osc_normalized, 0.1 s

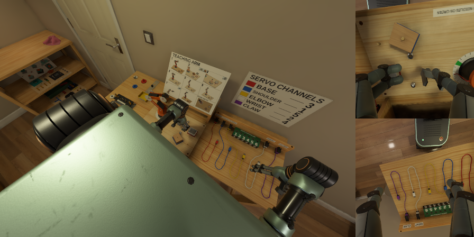R 432 -238 222, 0 0 -100, 0 100 0, 126, tips 0 -75 146, 12 74 147, -12 74 147. L 422 307 86, 1 0 -100, -2 100 0, 58, tips 0 44 144, 12 -32 133, -12 -29 131. Base. Camera 103 45 879, 38 34 -86, 66 -75 0

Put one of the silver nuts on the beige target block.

[0.001, -0.002, -0.001, 0.000, 0.000, 0.000, -1.00, 0.000, 0.000, 0.000, 0.000, 0.000, 0.000, 0.000, 0.000, 0.000, -0.013, -0.017, -0.069, 0.001, -0.002, 0.073, 0.33, 0.000, -0.022, -0.034, 0.000, 0.020, 0.001, 0.000, 0.000, 0.000, 0.000, 0.000, 0.000]
